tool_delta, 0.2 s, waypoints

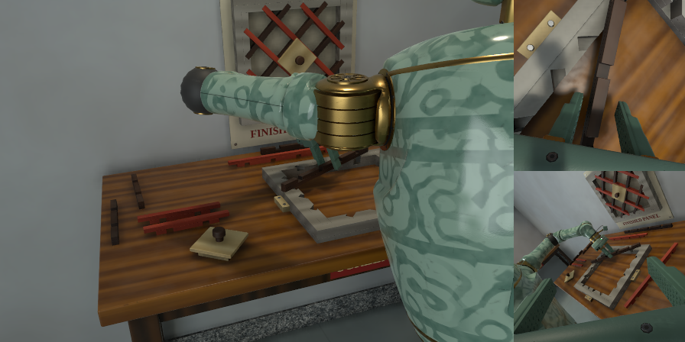R 717 155 927, -93 15 34, 37 39 84, 110. L 163 436 1074, 34 94 6, 67 -20 -71, 40. Base. Camera 484, -2 38 92, 100 5 0

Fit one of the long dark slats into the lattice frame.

L500500498510504503500 B500500500
